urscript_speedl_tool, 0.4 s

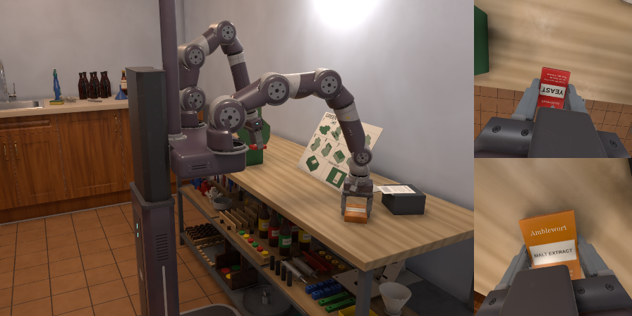R 414 586 1327, 3 99 13, 96 1 -26, 74. L 86 440 1725, 24 97 11, 41 0 -91, 44. Base. Camera 602, 0 28 96, 100 1 0

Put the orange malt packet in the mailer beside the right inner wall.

speedl(in_tool([0.011, -0.017, -0.117, -0.02, 0.00, 0.10]), a=5) # right
rq_move(67) # right
speedl(in_tool([0.000, 0.000, 0.000, 0.00, 0.00, 0.00]), a=5) # left
rq_move(150) # left
set_base([0.000, 0.000, 0.000])
